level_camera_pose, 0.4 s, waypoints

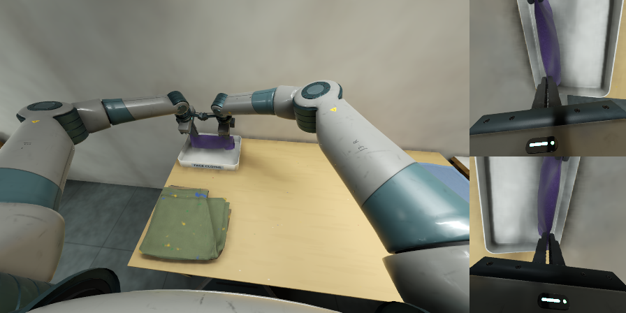R -40 558 641, 3 93 37, 9 -37 92, 7. L -214 558 660, 4 93 38, -9 38 -92, 4. Base. Head 5 48. Camera 1473, 0 75 66, 100 0 0
R490640410503593537509463592007 L447640415504593538491538408004 B500500500 E500500

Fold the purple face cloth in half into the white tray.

R490648403503590544509456589005 L446648408505589545492545411001 B500499500
